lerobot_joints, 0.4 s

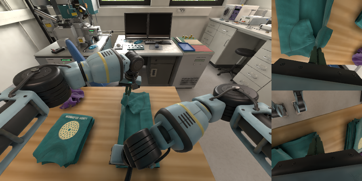R joints 106 14 -102 130 -119 66 -58, 269 62 51, 1 39 -92, 1 92 39, 4. L joints 115 5 -94 63 85 -95 58, 586 48 105, 0 19 -98, 0 98 19, 4. Torso joints 407. Base. Head 0 45. Camera 195 0 516, 71 0 -70, 0 -100 0
{"right_j1.pos": 106.1, "right_j2.pos": 13.6, "right_j3.pos": -101.8, "right_j4.pos": 130.2, "right_j5.pos": -119.1, "right_j6.pos": 66.1, "right_j7.pos": -58.1, "right_grip.pos": 4, "left_j1.pos": 115.5, "left_j2.pos": 5.2, "left_j3.pos": -93.9, "left_j4.pos": 62.8, "left_j5.pos": 85.3, "left_j6.pos": -95.2, "left_j7.pos": 57.8, "left_grip.pos": 3, "t1.pos": 407.2, "forward.pos": 0.0, "left.pos": 0.0, "turn_left.pos": 0.0, "pan.pos": 0.1, "tilt.pos": 44.7}

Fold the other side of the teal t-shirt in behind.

{"right_j1.pos": 102.9, "right_j2.pos": 21.1, "right_j3.pos": -103.2, "right_j4.pos": 134.4, "right_j5.pos": -126.2, "right_j6.pos": 60.3, "right_j7.pos": -60.2, "right_grip.pos": 2, "left_j1.pos": 113.2, "left_j2.pos": -4.6, "left_j3.pos": -95.2, "left_j4.pos": 51.9, "left_j5.pos": 83.0, "left_j6.pos": -95.3, "left_j7.pos": 56.9, "left_grip.pos": 3, "t1.pos": 407.2, "forward.pos": -0.1, "left.pos": 0.1, "turn_left.pos": 0.0, "pan.pos": 0.1, "tilt.pos": 44.8}
